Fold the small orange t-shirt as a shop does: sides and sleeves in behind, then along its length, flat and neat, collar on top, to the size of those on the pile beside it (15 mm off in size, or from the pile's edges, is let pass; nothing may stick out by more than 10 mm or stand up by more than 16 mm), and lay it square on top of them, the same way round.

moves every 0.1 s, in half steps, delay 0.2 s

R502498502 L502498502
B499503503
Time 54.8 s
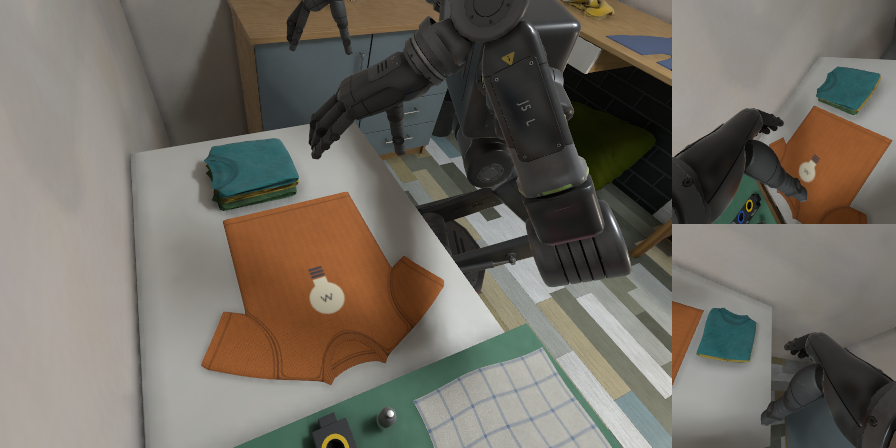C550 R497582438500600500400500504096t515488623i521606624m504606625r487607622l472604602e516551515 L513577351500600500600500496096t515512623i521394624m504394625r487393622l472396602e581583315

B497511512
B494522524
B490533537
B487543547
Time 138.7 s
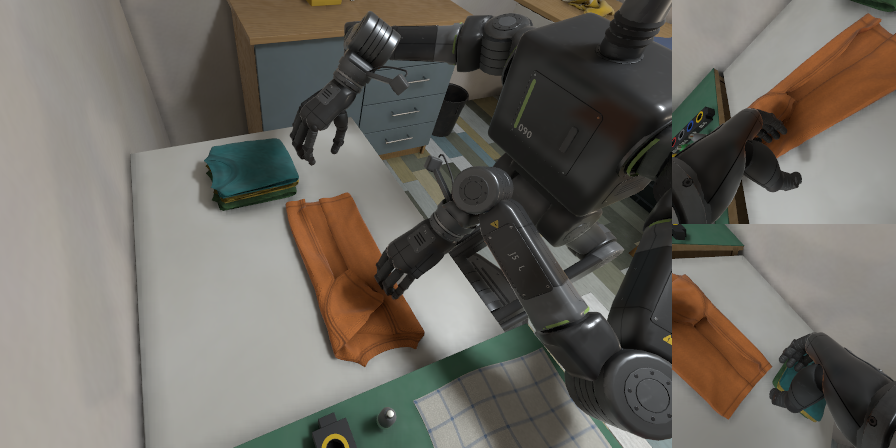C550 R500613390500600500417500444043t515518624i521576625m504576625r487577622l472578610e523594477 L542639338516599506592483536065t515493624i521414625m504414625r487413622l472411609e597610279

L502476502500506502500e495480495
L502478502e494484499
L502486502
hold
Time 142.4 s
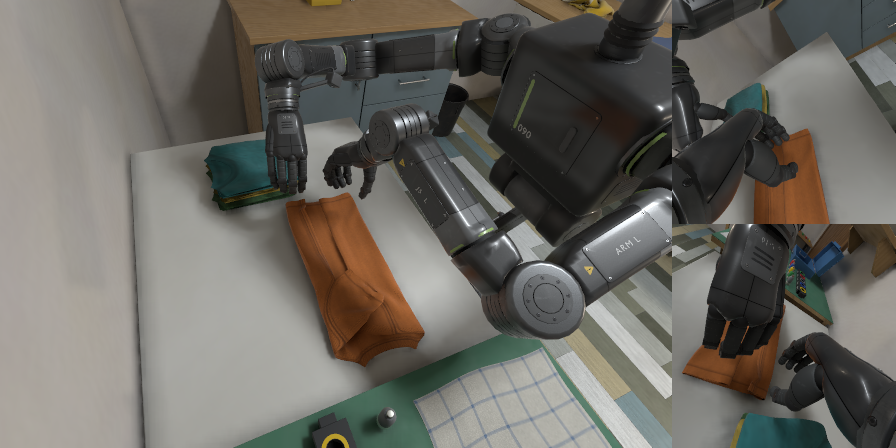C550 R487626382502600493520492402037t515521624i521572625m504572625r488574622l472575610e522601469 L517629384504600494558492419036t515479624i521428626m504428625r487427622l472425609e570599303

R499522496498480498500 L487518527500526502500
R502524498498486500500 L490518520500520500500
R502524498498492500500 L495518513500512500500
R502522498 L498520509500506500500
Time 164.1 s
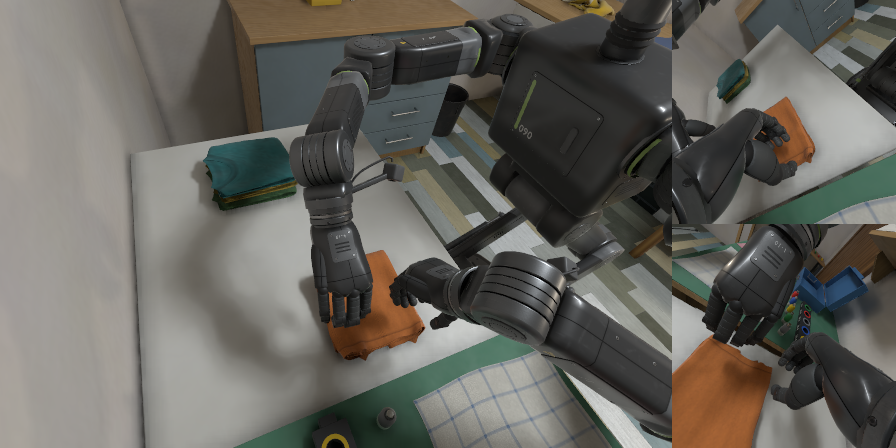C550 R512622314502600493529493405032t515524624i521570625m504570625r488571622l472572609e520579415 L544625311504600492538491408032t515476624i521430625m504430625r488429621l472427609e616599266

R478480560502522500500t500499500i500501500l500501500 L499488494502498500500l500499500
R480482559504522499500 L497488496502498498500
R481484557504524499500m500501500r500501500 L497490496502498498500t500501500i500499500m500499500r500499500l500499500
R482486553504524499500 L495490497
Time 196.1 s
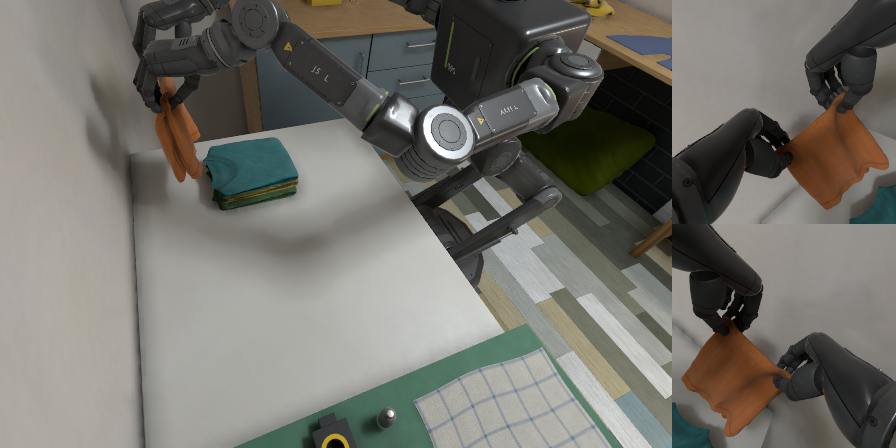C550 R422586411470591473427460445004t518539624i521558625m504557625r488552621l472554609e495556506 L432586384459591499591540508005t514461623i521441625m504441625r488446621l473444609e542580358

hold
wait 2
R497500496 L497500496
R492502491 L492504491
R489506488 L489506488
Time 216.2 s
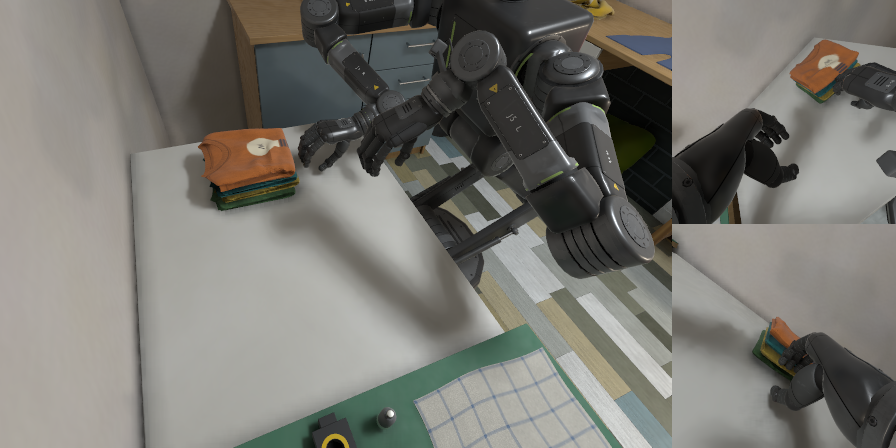C550 R496641414450584480422446468035t515522624i521572625m504572625r488572621l473575609e495588491 L530606378500600501598500518042t515481624i521425625m504424625r488424621l472423609e596589323

R502462508504500491500e494470511
R502462508504500491500e494468511
R499462506504500489500e495470513
R499464506502500489500
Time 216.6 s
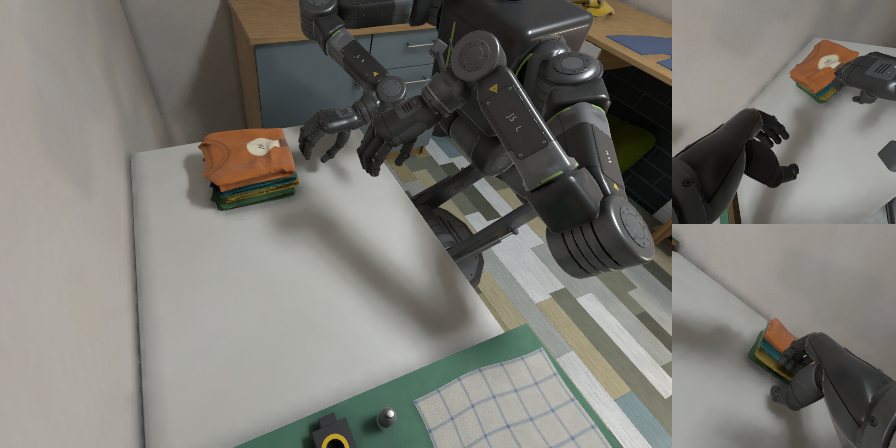C550 R497635415455588482419452467035t515522624i521572625m504572625r488572621l473575609e494584494 L530606378500600501598500518042t515481624i521425625m504424625r488424621l472423609e596589323

R497468505502500491500
R499480504
hold
hold
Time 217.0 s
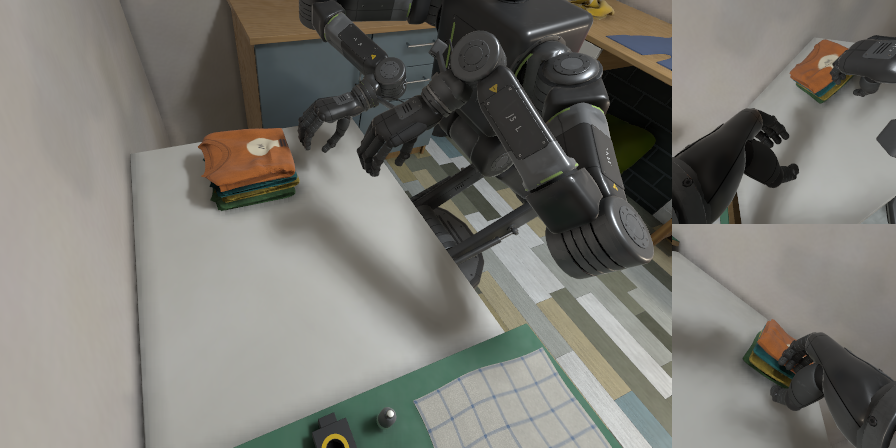C550 R497628416462591484416458466035t515522624i521572625m504572625r488572621l473575609e493579496 L530606378500600501598500518042t515481624i521425625m504424625r488424621l472423609e596589323

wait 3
L501496504
R501498504
hold
hold
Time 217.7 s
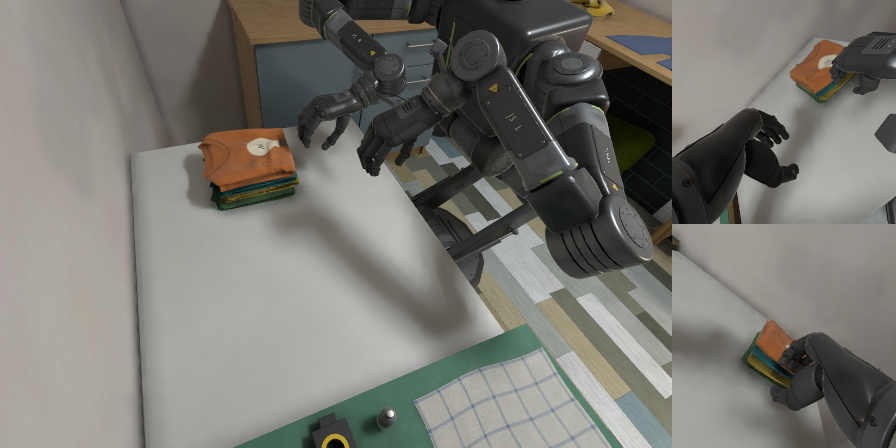C550 R497627416462591484415459466035t515522624i521572625m504572625r488572621l473575609e493579497 L530606378500600501598500518042t515481624i521425625m504424625r488424621l472423609e596589323

hold
R493488507502500498500t500498500i500502500m500502500r500502500l500501500
R484478513503500493500t500497500i500503500m500503500r500503500l500503500
R475466519504500489500t500497500i500503500m500503500r500503500 L501498504
R472464522506500489500t500497500i500502500m500502500r500502500l500503500
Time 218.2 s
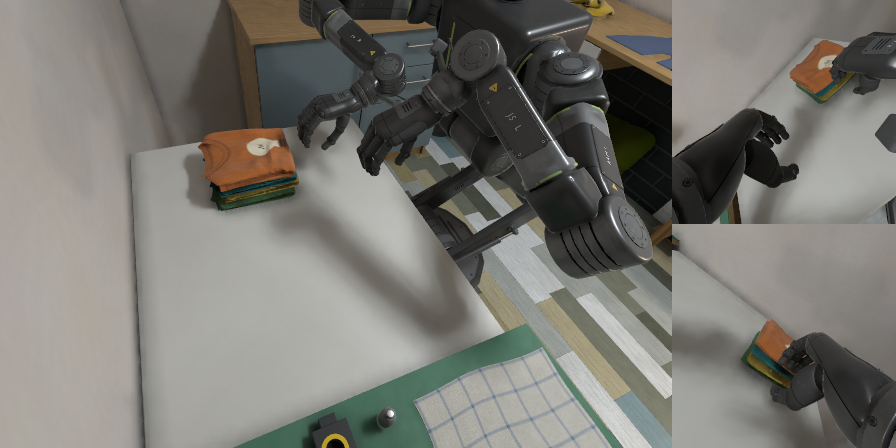C550 R496627416463592485415460465036t515522624i521572625m504572625r488573621l473575609e493578498 L530606378500600501598500518042t515481624i521425625m504424625r488424621l472423609e596589323

R468462523505500487500t500497500i500503500m500503500r500503500l500503500e499468545
R464464524505500487500e500468547
R458466525503500487500t500496500i500504500m500504500r500504500l500503500e502474549
R453470528505500487500t500498500i500502500m500502500r500502500
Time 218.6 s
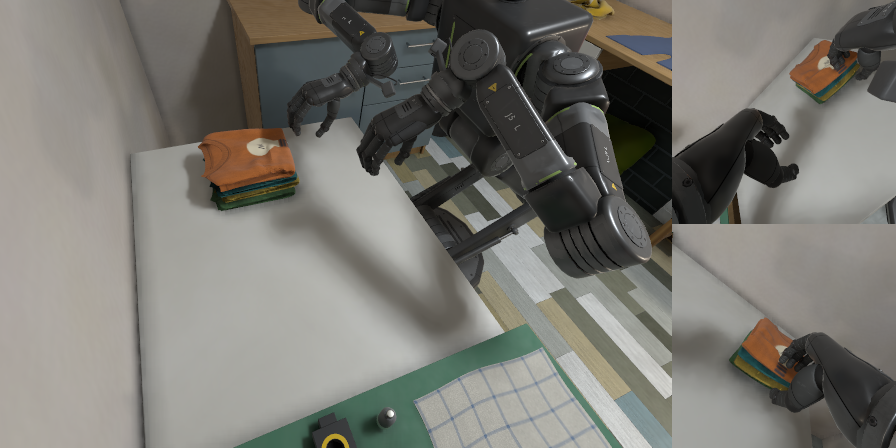C550 R491621420470595488412468464043t515518624i521576625m504576626r488576621l473579609e492573506 L530606378500600501598500518042t515481624i521425625m504424625r488424621l472423609e595589323

R447474529506500489500t500496500i500504500m500504500r500504500l500504500
R441478529506500489500i500502500m500502500r500502500l500502500
R437482529504500489500t501496500i500503500m500503500r500503500l500503500
R432480528504500489500t501498500
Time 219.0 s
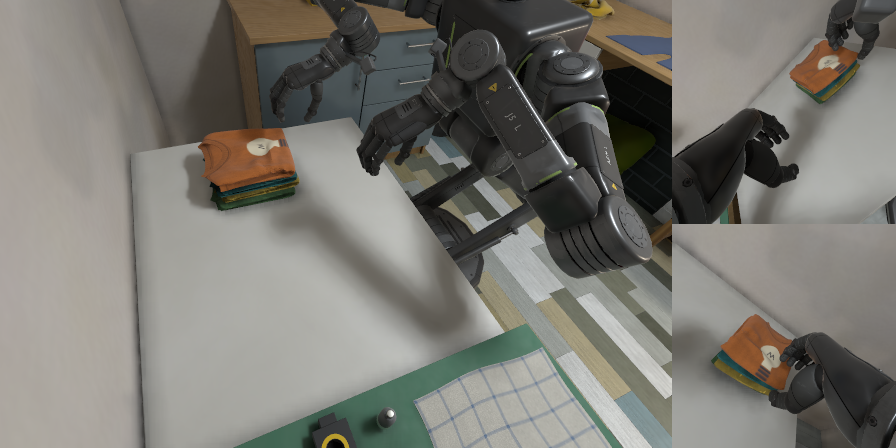C550 R482615425479597492410477463050t514515624i521579625m504579626r488580621l472582609e493569515 L530606378500600501598500518042t515481624i521425625m504424625r488424621l472423609e596589323

R430482527504500489500t500497500i500503500m500503500r500503500l500503500
R430486525504500489500t500498500e504490522
R429490523504500491500t500497500i500503500m500503500r500503500l500502500
R433492520502500491500
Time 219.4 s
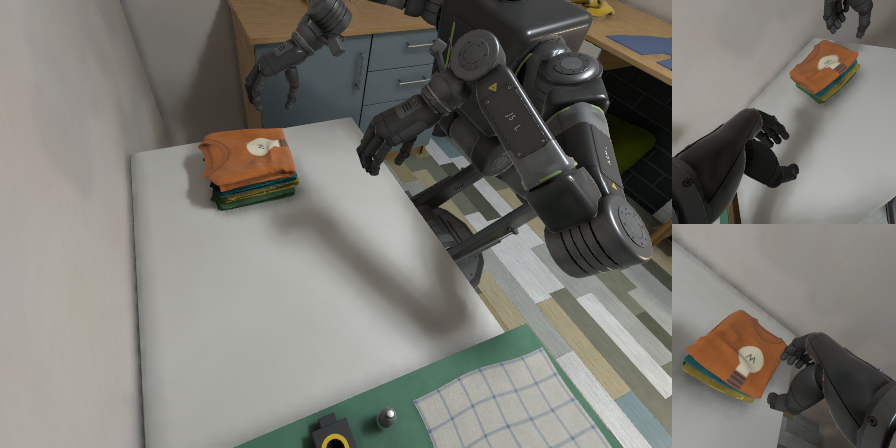C550 R469612431487599495408486462057t515511624i521582625m504583626r487583621l472586609e494568522 L530606378500600501598500518042t515481624i521425625m504424625r488424621l472423609e596589323

R436494515502500491500t500498500l500501500
R439498511503500493500i500501500m500501500r500501500l500501500
R442504506503500495500t500499500r500501500
R446508505503502495500t500499500i500501500m500501500r500501500
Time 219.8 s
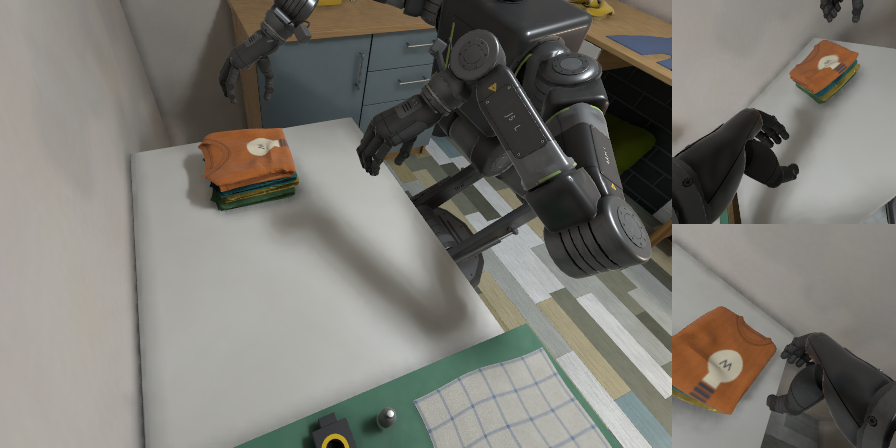C550 R456611434494600497408493462062t515508624i521585625m504585626r487586621l472588609e495567524 L530606378500600501598500518042t515481624i521425625m504424625r488424621l472423609e595589323

R450510504501500496500
R456510503501500496500e498500482
R462510502e498498482
R467506501502500498500e498502480
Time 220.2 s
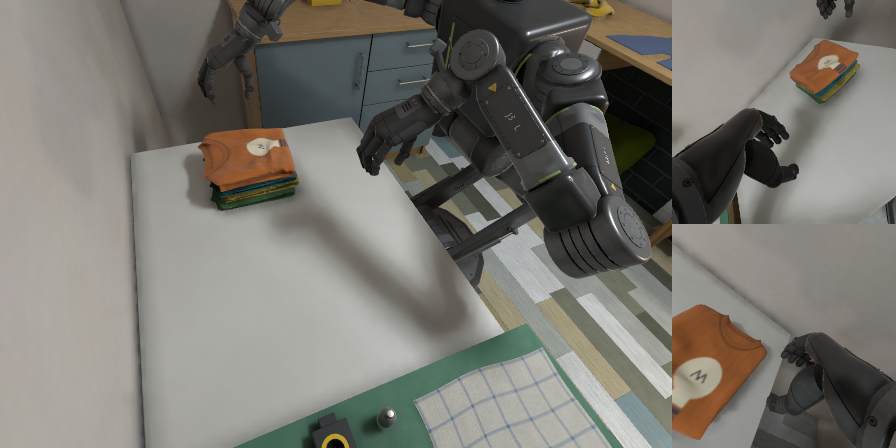C550 R444612435498600499407498462064t515507624i521586625m504586625r487587621l472589609e494569521 L530606378500600501598500518042t515481624i521425625m504424625r488424621l472423609e595589323

R480504500
hold
hold
R503498504
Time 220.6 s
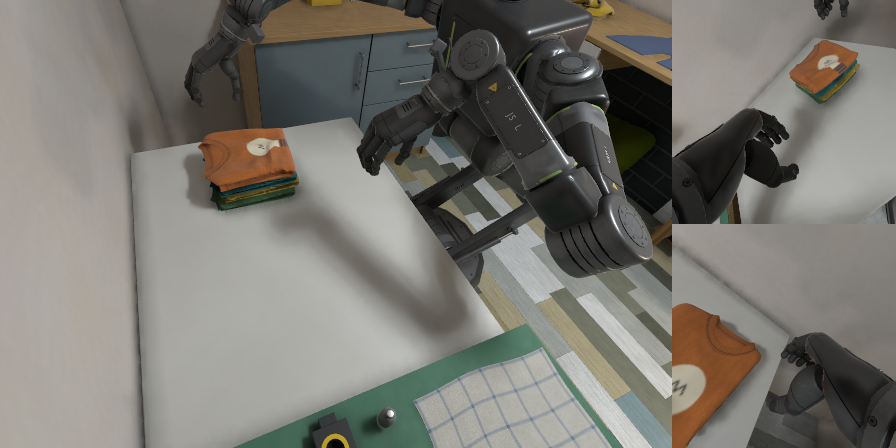C550 R438614435500600500408500462064t515507624i521586625m504586625r487587621l472589609e493569517 L530606378500600501598500518042t515481624i521425625m504424625r488424621l472423609e596589323

hold
L494498499t500501500i500499500l500499500
R502500502498502500500 L481500498500498502500
L471500496502496502500t500502500i500498500m500499500r500499500l500498500
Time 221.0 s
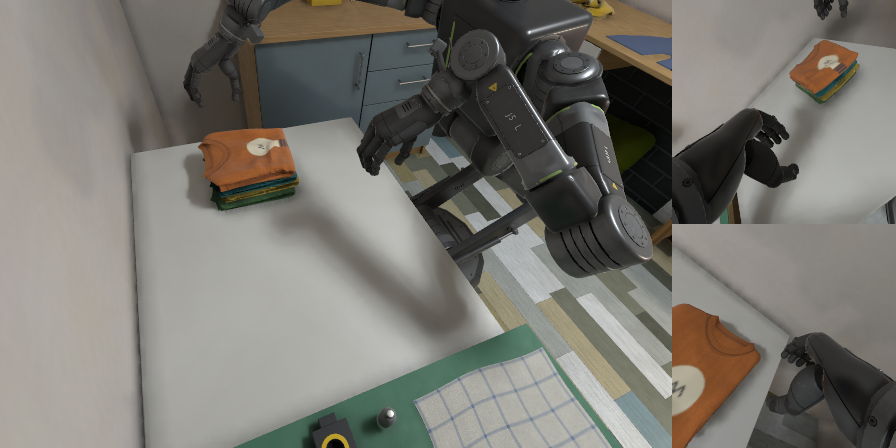C550 R438614435500600500408500462064t515507624i521586625m504586625r487587621l472589609e493569517 L530606378500600501598500518042t515481624i521425625m504424625r488424621l472423609e596589323

R502500502 L464502495504494501500
R502500502 L460500494504494501500t500502500i500498500m500498500r500498500l500498500
R502500502498500500500 L458502494502494502500
R503502504498502498500 L456502495502494502500t500502500m500498500r500498500
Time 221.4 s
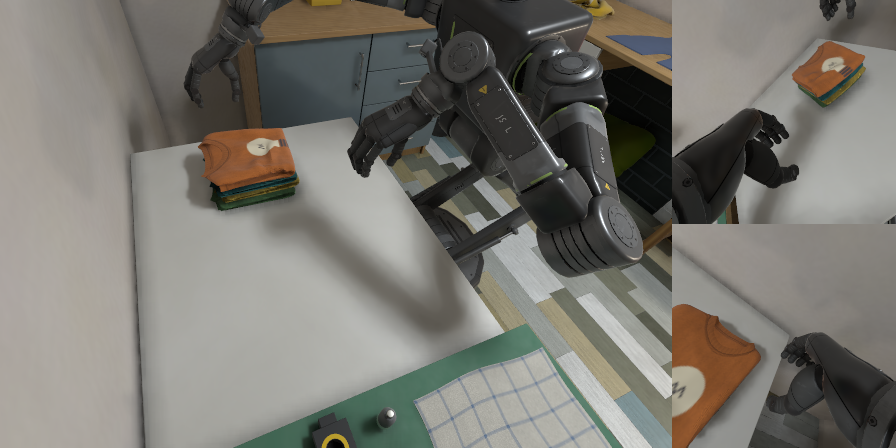C550 R438615435500600499407500463064t515507624i521586625m504586625r487587621l472589609e493570518 L524606377499600502598500520044t515483624i521423625m504424625r488423621l472421610e593590324

R503502504498502498500 L454504495504492501500i500499500l500499500
R502502502498502498500 L450504494504492501500t500502500i500498500m500498500r500498500l500498500
R504502501496500499500 L448506494504492501500
R504502501496502499500 L446506497503492504500t500502500i500498500r500498500l500498500
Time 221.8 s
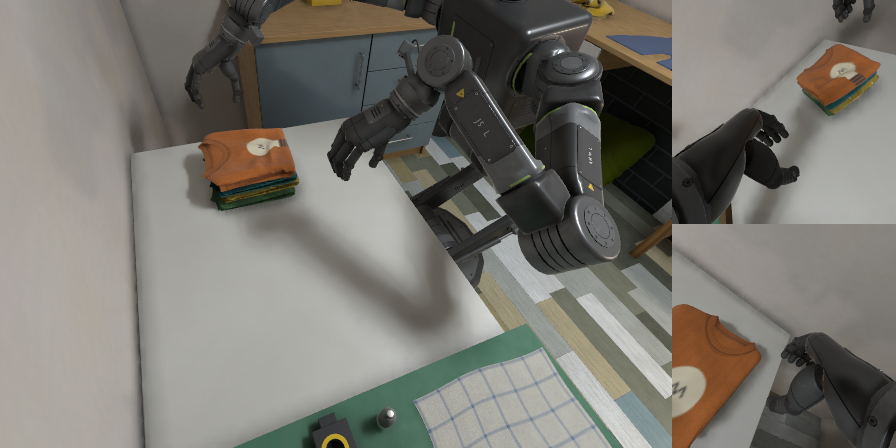C550 R438616435501600498407500464064t515507624i521586625m504586625r487587621l472589609e493570518 L515607376499600505597500524048t515485624i521422625m504422625r487421621l472420610e587592325

R505504503496502499500 L447508499503492504500
R505504503496502499500t500501500 L445508499505492503500t500502500i500498500m500499500r500498500l500499500
R505504503496502499500 L442508498505492503500r500499500
R505504503496502499500i500499500m500499500r500499500 L440508498505492503500m500498500r500498500l501498500e465504517
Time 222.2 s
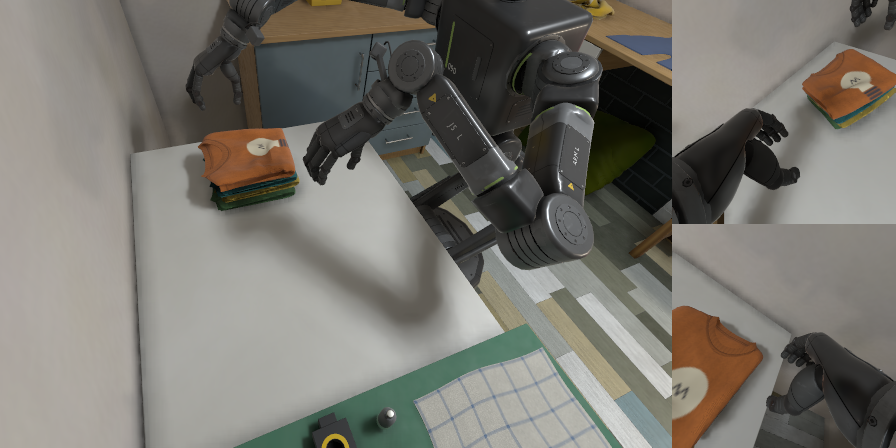C550 R439616435501600496406500465064t515507624i521586625m504586625r487587621l472589609e493571519 L504609375498600508596500529052t515487624i521420625m504420625r487419621l472417610e581594328

R505504503494504499500 L437510501505490503500t500501500r500499500e461502520
R507504505491504498500l501499500 L435512501505490503500t500502500i500498500m500498500r500498500
R507504503491504498500 L433512504505490503500r500499500
R507506503491504498500t500501500i500499500m500499500r500499500l500499500 L435512503503490504500m500498500r500499500l500499500
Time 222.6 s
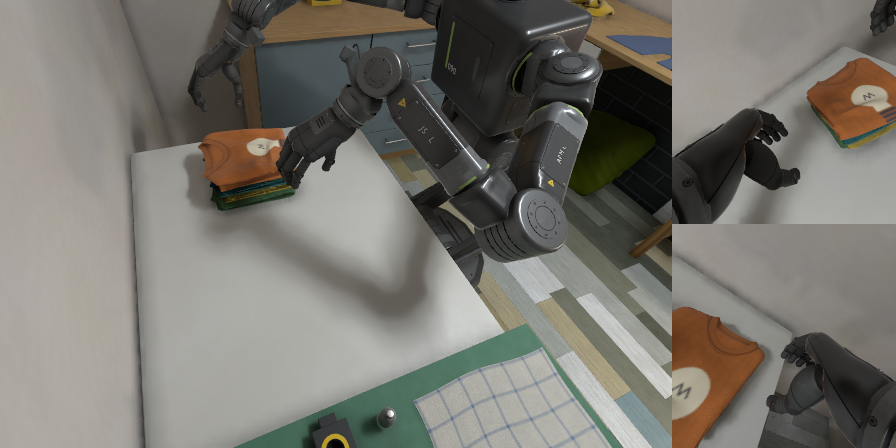C550 R439618436502600492406499466063t515508624i521586625m504586626r487586621l472589609e494572521 L492611375496599511594500535054t515488624i521419625m504418625r487418621l473415610e573595332

R507506503493504497500 L440514506503490505500r500499500
R507508505494504499500 L446516507503492505500t500501500i500499500l500499500
R505508503494502499500 L450518506503492504500
R504510501 L457518507502494502500
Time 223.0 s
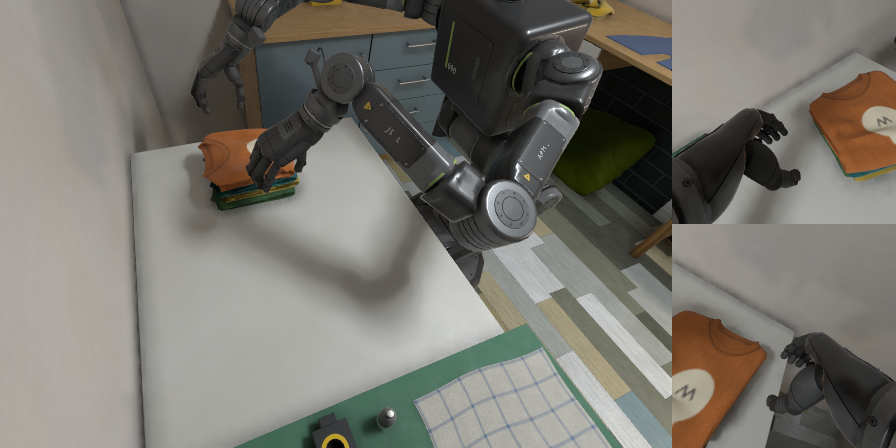C550 R440619436503599487405499469062t515508624i521585625m504585626r487585621l472587609e494574523 L479614375493599514591500541058t515489624i521417625m503416625r487416621l473414610e565597338

R504510499498502498500 L463520510
R504514499 L471520510500498502500
R504518499 L479524508
R504524499 L484528510
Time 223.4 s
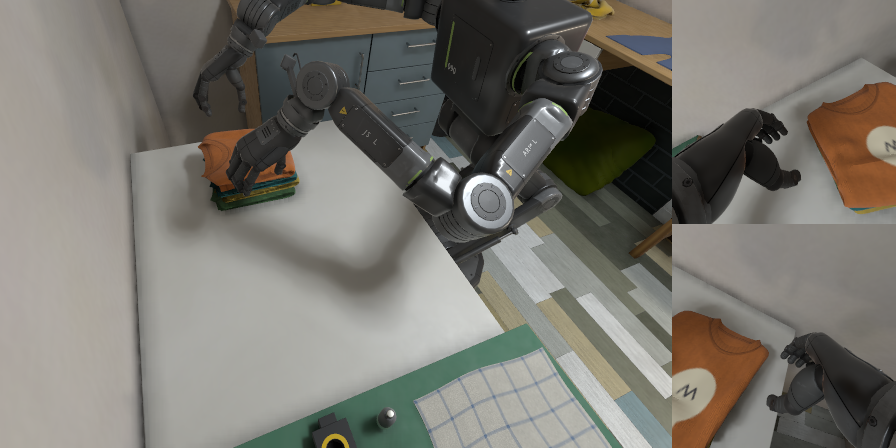C550 R441622436504599484405499470061t515509624i521585625m504585626r487585621l472587609e494576525 L469618377492598515589500545059t515490624i522416625m503416625r487416621l473414610e560598343

R504530499 L487534507
R504534497 L489538508
R504534497498500500500 L491536508
R502524498e499508496 L495526507
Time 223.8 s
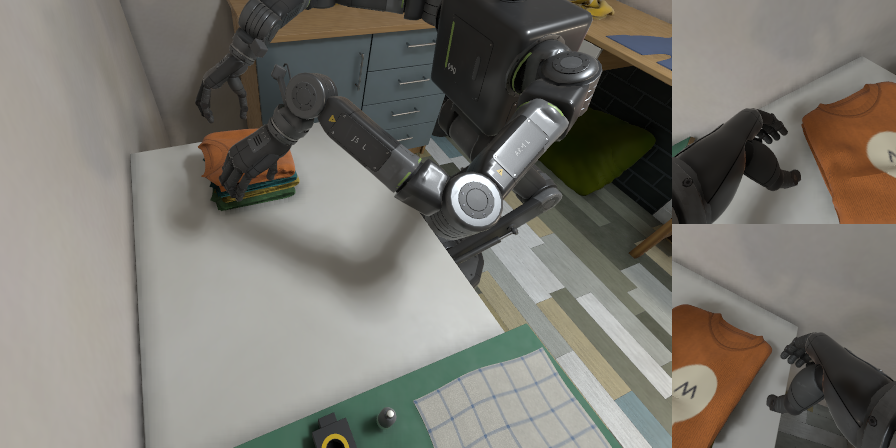C550 R441626436504599484404499471061t515509624i521585625m504585626r487585621l472587609e494578524 L465624379491598515589501545059t515490624i522416625m503416625r487416621l473414610e558601345

R504514497 L499512504
R505500493 L501502504
R507498493 L501496504
R507496493 L501498504e496494501
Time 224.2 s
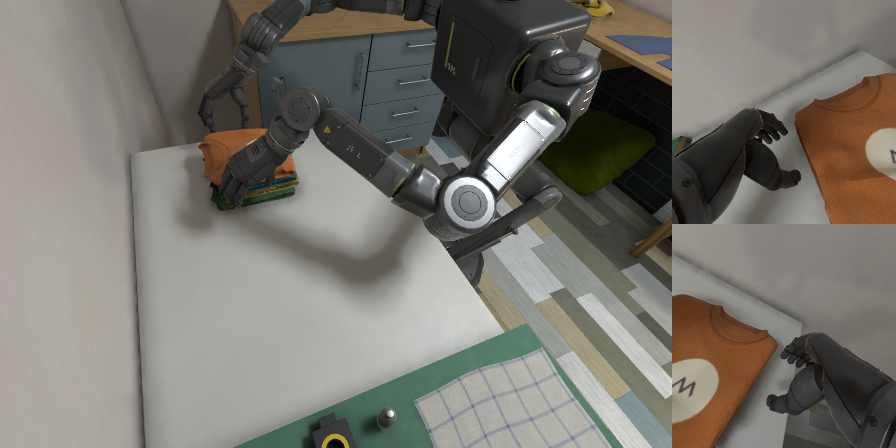C550 R441632435504598483404499471061t515509624i521585625m504585626r487585621l472587609e494580524 L464630380491598515589501545059t515490624i522416625m503416625r487416621l473414610e558604347

R505498493 L499496504
R504498491 L499498504
R506498491 L499498506
R506498491 L501498506
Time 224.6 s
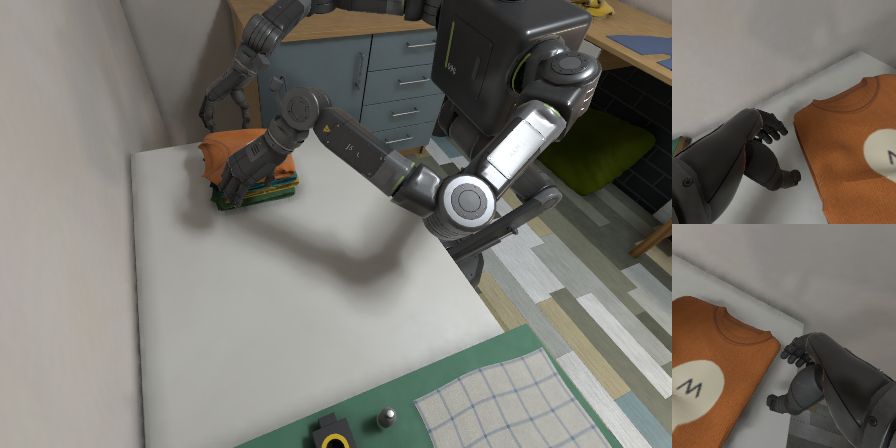C550 R442632433504598483404499471061t515509624i521585625m504585626r487585621l472587609e494580523 L463630381491598515589501545059t515490624i522416625m503416625r487416621l473414610e557603347

R506496489 L501496506
R506496489 L499498506
R508496488 L499498506
R508498490 L499498506
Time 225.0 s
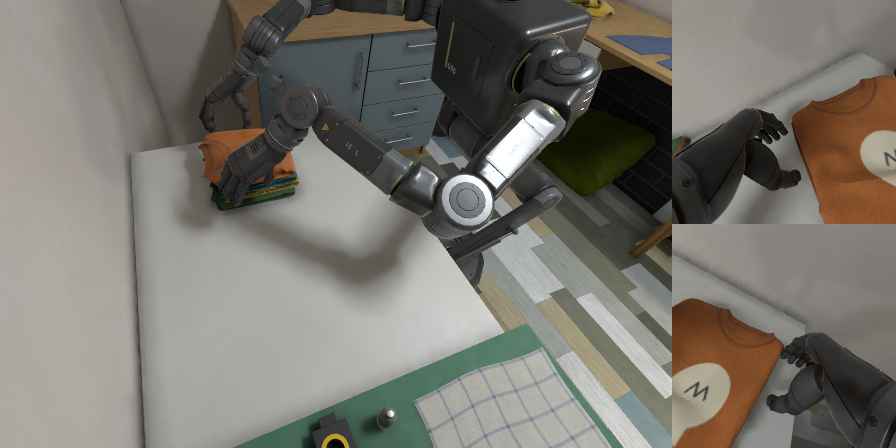C550 R443632431504598483404499471061t515509624i521585625m504585626r487585621l472587609e494581521 L463630382491598515589501545059t515490624i522416625m503416625r487416621l473414610e557603347

R506498491 L501496506
R506498491 L499498506
R506498491
R506498491 L499498504
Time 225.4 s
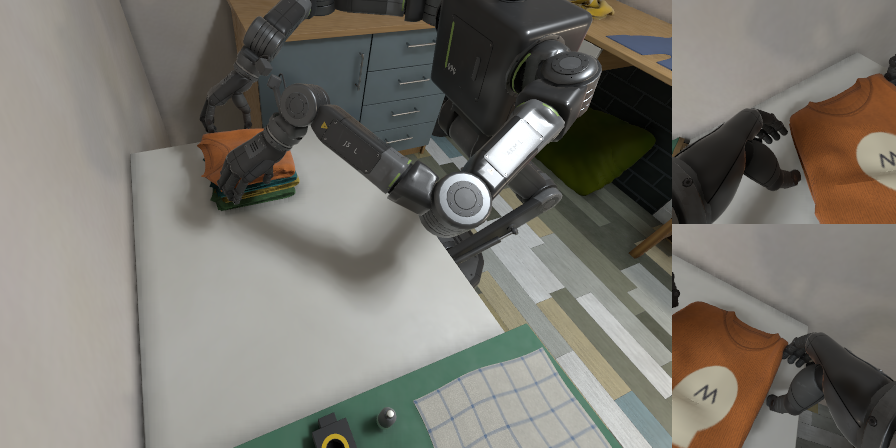C550 R444632429504598483404499471061t515509624i521585625m504585626r487585621l472587609e493581519 L462630383491598515589501545059t515490624i522416625m503416625r487416621l473414610e556603348

R506498491 L501496504
R506498491 L501496506
R505498493 L501498506
R505498493
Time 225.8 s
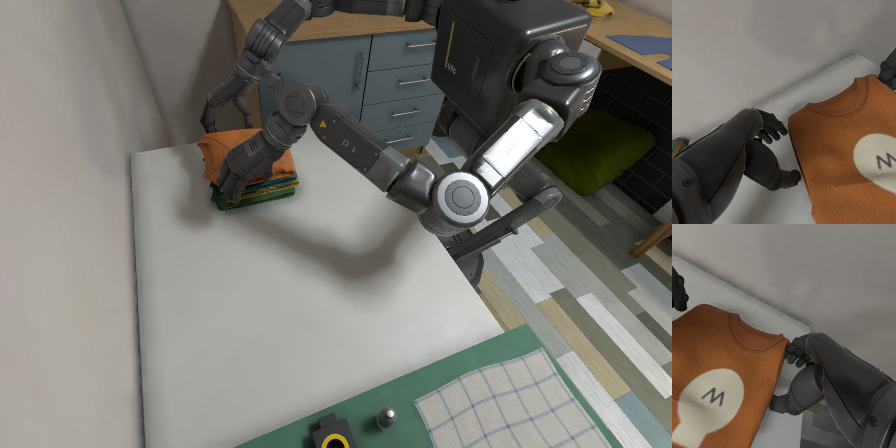C550 R444632427504598483404499471061t515509624i521585625m504585626r487585621l472587609e493581518 L462630384491598515589501545059t515490624i522416625m503416625r487416621l473414610e555603349

R505498493 L501498504
hold
hold
hold
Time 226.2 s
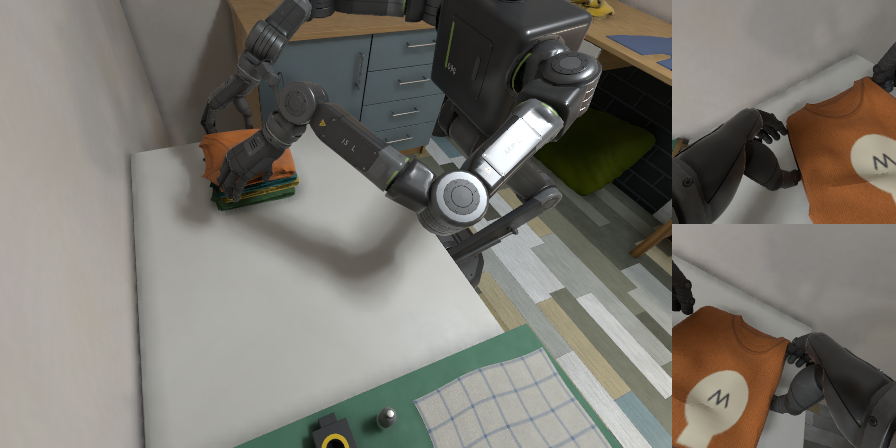C550 R445632425504598483404499471061t515509624i521585625m504585626r487585621l472587609e493581516 L462630384491598515589501545059t515490624i522416625m503416625r487416621l473414610e555603349

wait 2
R504498499
R504498497t500501500
hold
Ri499499500
hold
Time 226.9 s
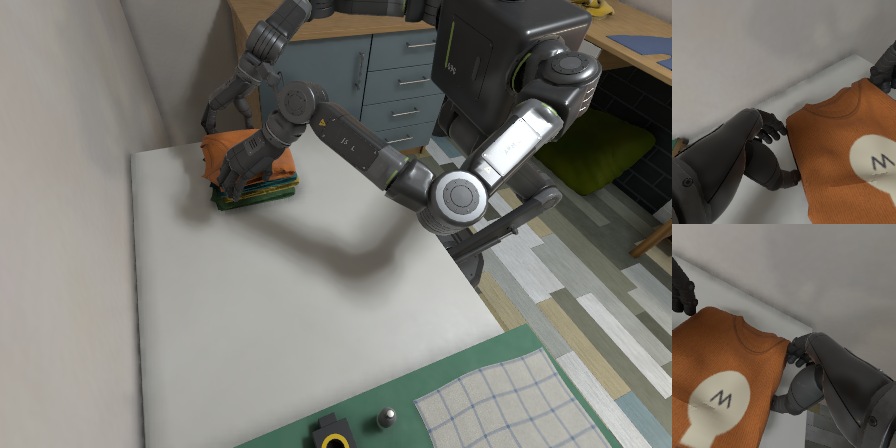C550 R445632425504598483404499471061t515509624i521585625m504585626r487585621l472587609e493581516 L462630385491598515589501545059t515490624i522416625m503416625r487416621l473414610e555603349

Rt501500500 L502498500
R502498502
R499498506 L503496495
R498498511i501500501 L505496493
R495496515 L506496491
R495496517 L506498491
R494496520 L506496489
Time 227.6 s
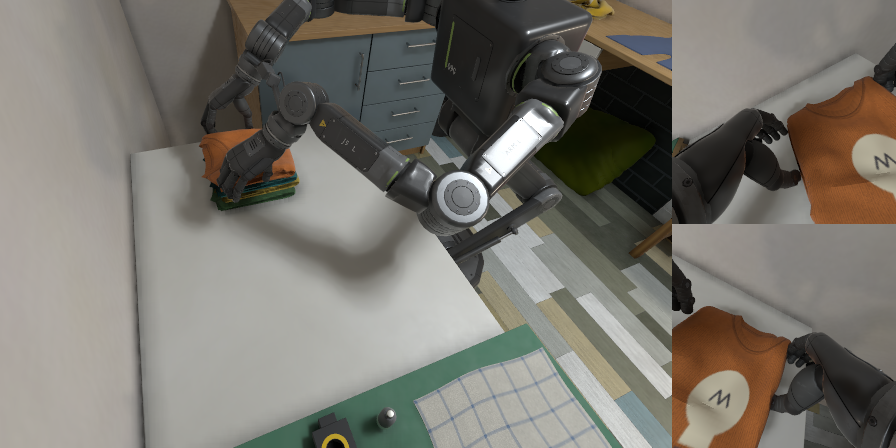C550 R445632426504598483404499471060t515510624i521584625m504585626r487585621l472587609e493581517 L462630384491598515589501545059t515490624i522416625m503416625r487416621l473414610e555603349

R495496517i500500499 L506494489
R495496517 L508494488
R495494515 L508494488
R497494513 L506494491
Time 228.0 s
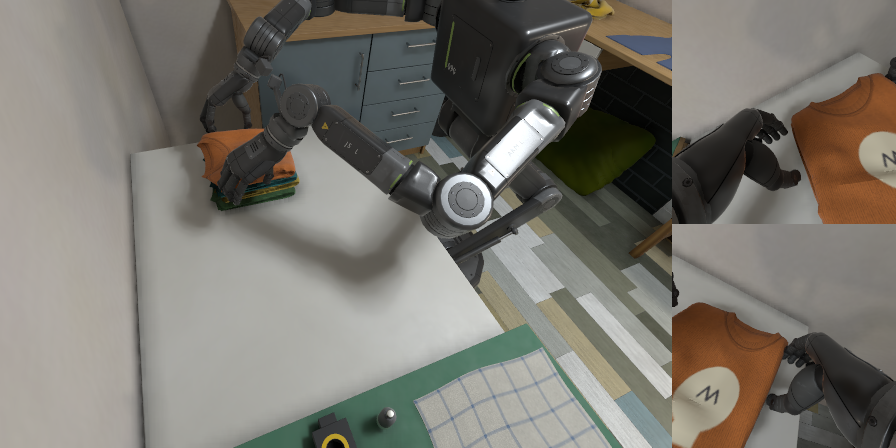C550 R444632429504598483404499471060t515510624i521584626m504585626r487585621l472587609e493581519 L463630382491598515589501545059t515490624i522416625m503416625r487416621l473414610e556603348

R500490510e502490508 L505490493
R502488510 L507488494
R502484510 L507486496
R502482510 L509486496
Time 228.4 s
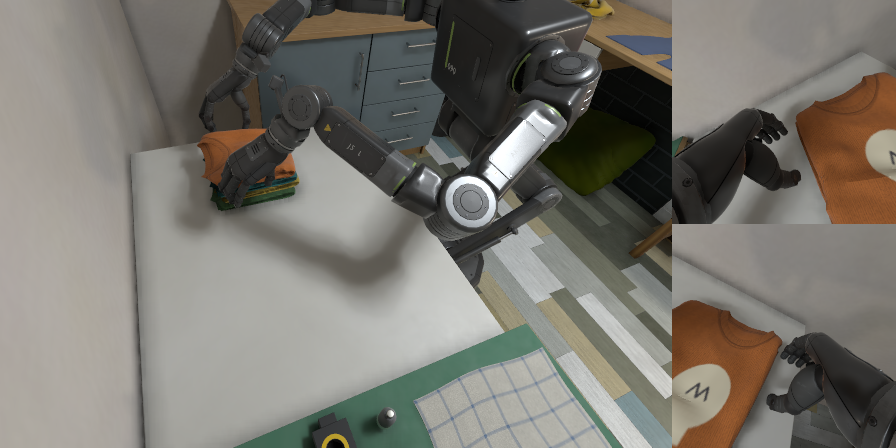C550 R443631431504598483404499471060t515510624i521584625m504585626r487585621l472587609e494580522 L464629380491598515589501545059t515490624i522416625m503416625r487416621l473414610e558603346

R502478508 L507484496
R504478507 L508484498
R507478507 L508484500
R507480505 L508484500
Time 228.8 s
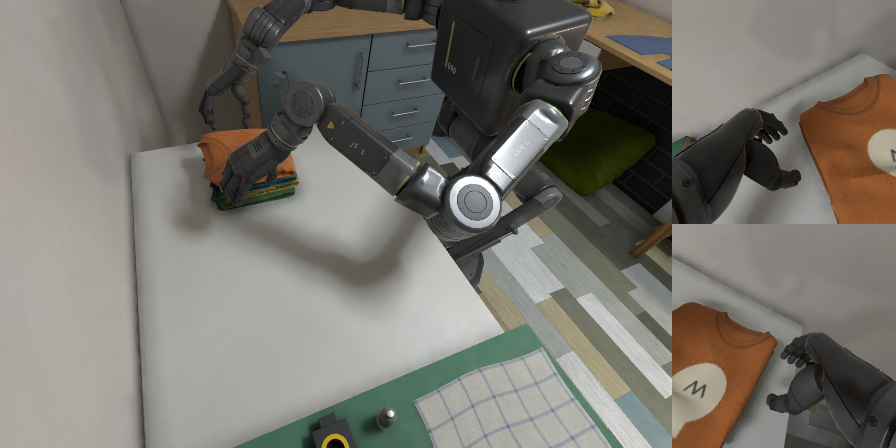C550 R443628433504598483404498471060t515510624i521584625m504585626r487585621l472587609e494579523 L465626378491598515589501545059t515490624i522416625m503416625r487416621l473414610e558602345

R507480505 L508484500
R505482503 L506486501
R505482503 L506488501
L504490501
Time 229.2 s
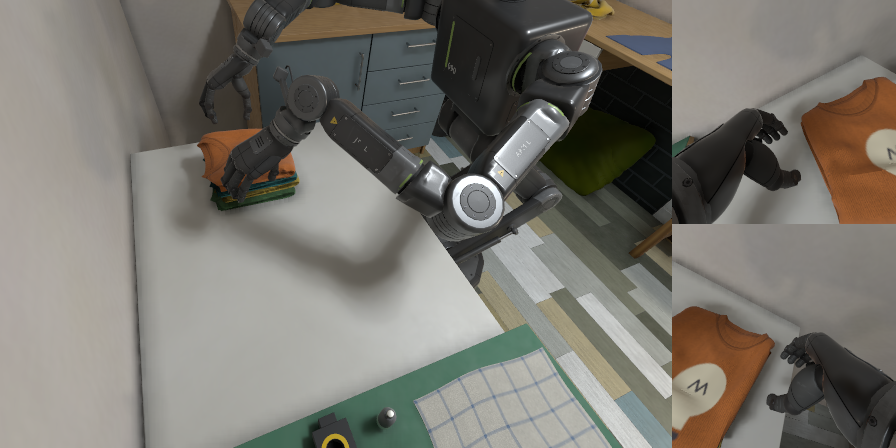C550 R444625434504598483404499471060t515510624i521584625m504585626r487585621l472587609e494577524 L466624379491598515589501545059t515490624i522416625m503416625r487416621l473414610e559601345

hold
hold
hold
R498500498502500502500t500502500i500499500r500497500l500497500
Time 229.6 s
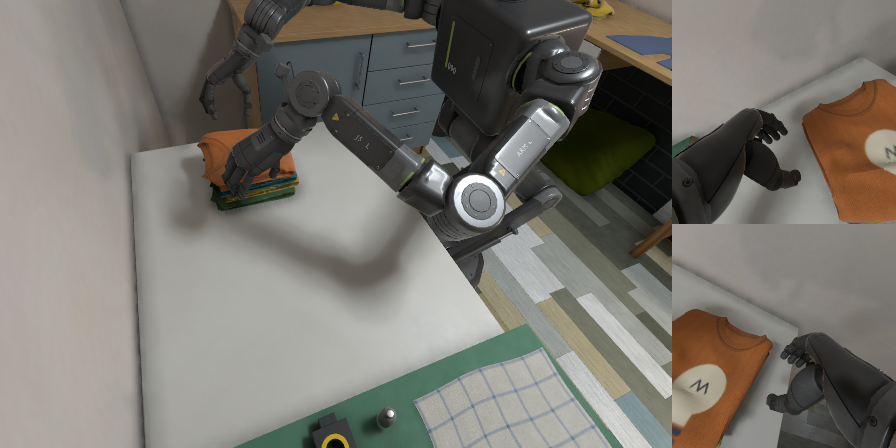C550 R444622434504598483404499471060t515510624i521584625m504585626r487585621l472587609e494576525 L467622379491598515589501545059t515490624i522416625m503416625r487416621l473414610e559600344

R493502497505502503500t500506500i500497500m500498500r500494500l500494500
R491504496507504503500t499502500r500498500l500499500
R489504494507504505500t499505500i500495500m500492500r500495500l500497500
R488506492507504505500t500504500i500495500m500495500r500495500l500497500
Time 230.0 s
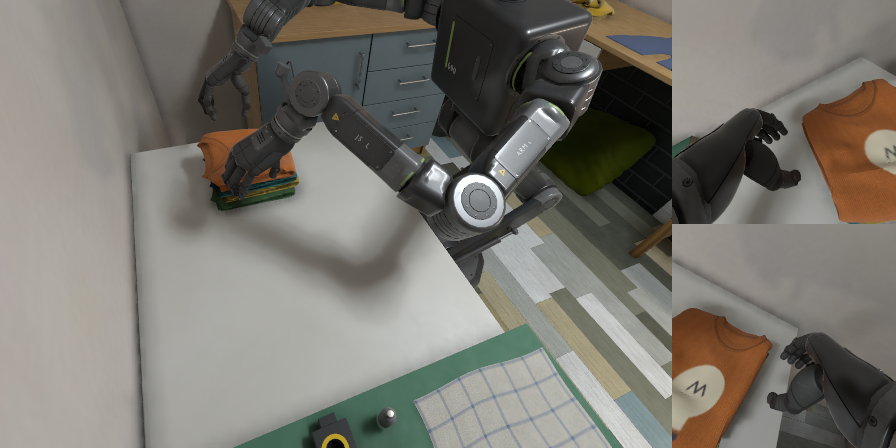C550 R443623434503599485404498472056t516513624i521582625m504584626r487581621l472583610e494576524 L467622379491598515589501545059t515490624i522416625m503416625r487416621l473414610e559600344

R489508494507504505500t500507500i500493500m500493500r500493500l500494500
R491510494507504505500t500504500m500494500r500495500l500492500
R489512494509504506500t500503500i500495500m500494500r500495500l500495500
R491512494509504504500t500503500i500495500m500494500r500495500l500497500
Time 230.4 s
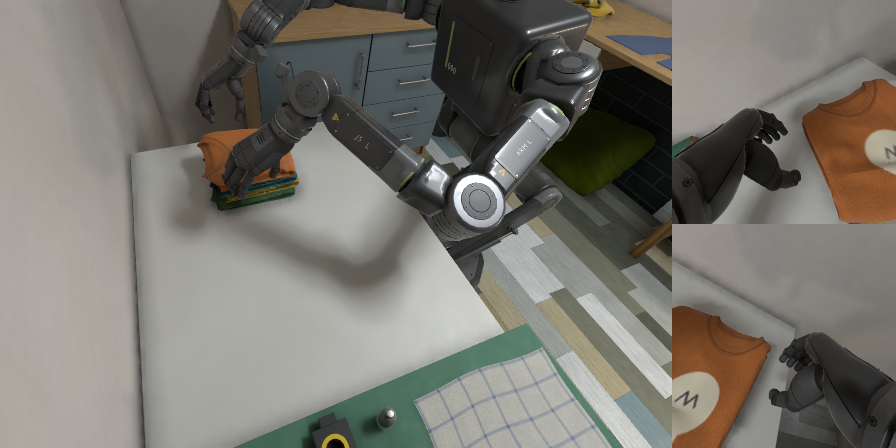C550 R440625433500599490403497474043t515518624i521576625m504576626r487575622l472578610e493576520 L467622379491598515589501545059t515490624i522416625m503416625r487416621l473414610e559600344

R493514495509504504500t500504500i500496500m500495500r500495500l500496500
R495514497507502503500t500504500i500496500
R497514496507500503500t500504500
R499512496507500503500t500504499m500498499
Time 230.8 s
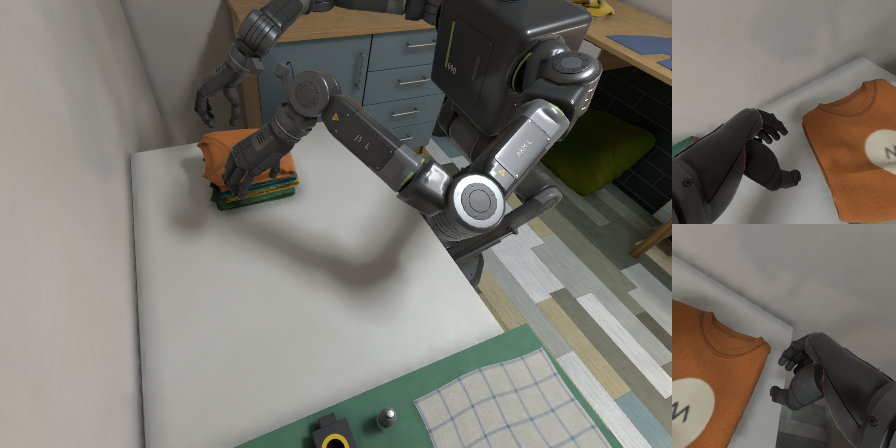C550 R438628432497600496403496477033t515522624i521570625m504569626r488569621l472572610e493577515 L467622379491598515589501545059t515490624i522416625m503416625r487416621l473414610e559600344

R503512493507500503500t500501500m500500499e498498482
R503512493t500504499i500498499m500499499
R503512493504500501500t501510498i500494499m500497500
R503510493t500501500i500499500m500500501
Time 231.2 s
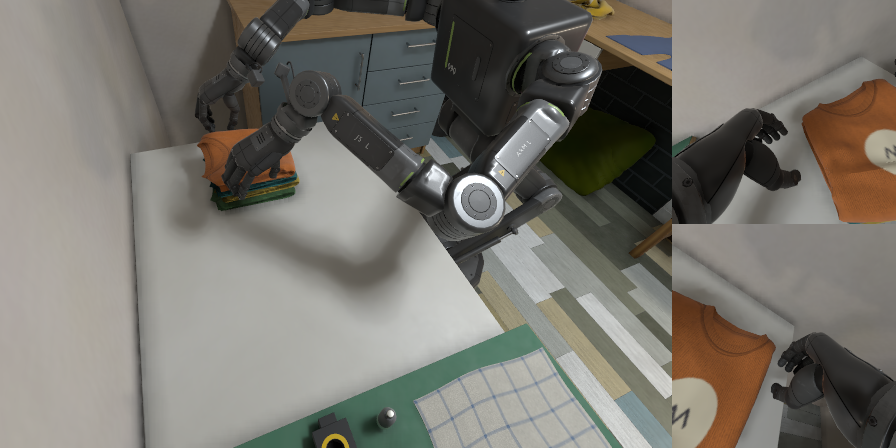C550 R438631431495600500403496476027t515526624i521568625m504567625r488568621l472571610e493577512 L467622379491598515589501545059t515490624i522416625m503416625r487416621l473414610e559600344

R505508493502500502500t499497501i500502501 L502498502
R505504495
R505500495t500497501m500501500
R505498495
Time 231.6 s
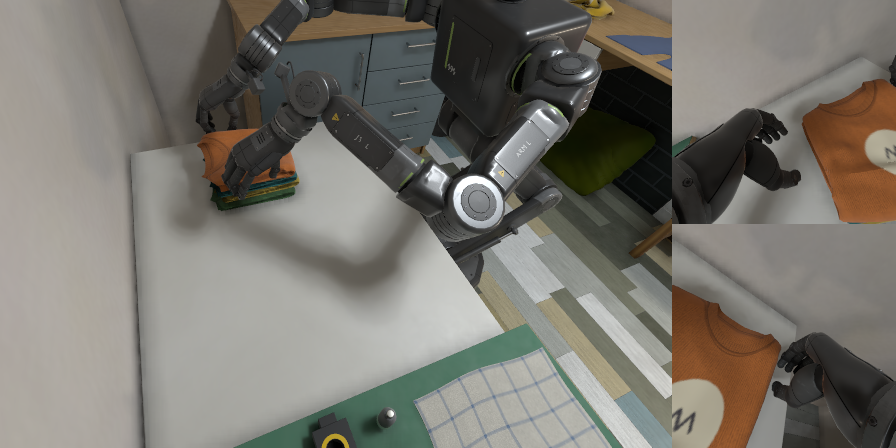C550 R438633430495600502403495476024t515528624i521567625m504567625r488568621l472571610e492578510 L467622379491598515589501545059t515490624i522416625m503416625r487416621l473414610e558601344

R505498493
R506498491
R506498489
R506496489
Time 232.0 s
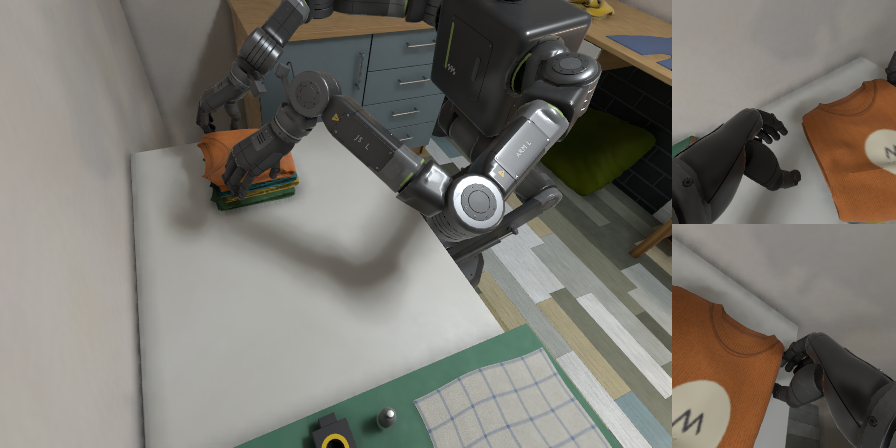C550 R439634428495600502403495476027t515526625i521568625m504568625r488568621l472571610e492578508 L467622379491598515589501545059t515490624i522416625m503416625r487416621l473414610e558601344

R506496491
R507494493
R507492493
R505492493
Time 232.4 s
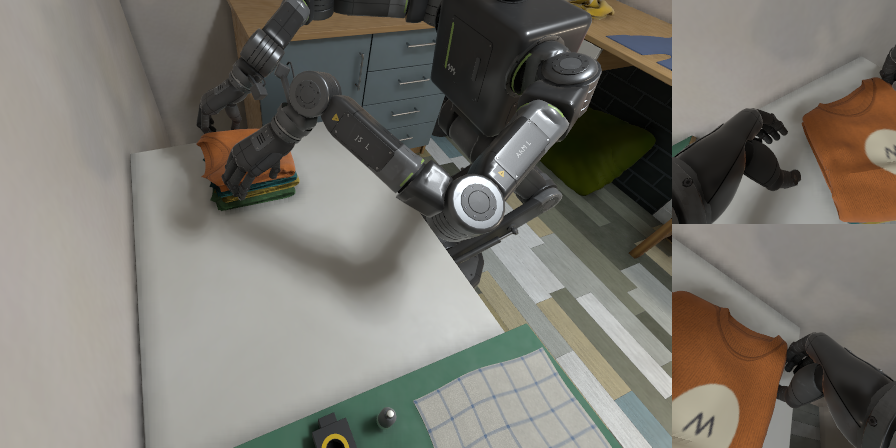C550 R439634426495600502403495476027t515526625i521568625m504568625r488568621l472571610e492578506 L467622379491598515589501545059t515490624i522416625m503416625r487416621l473414610e558601344

R505492493
hold
R502496500
hold
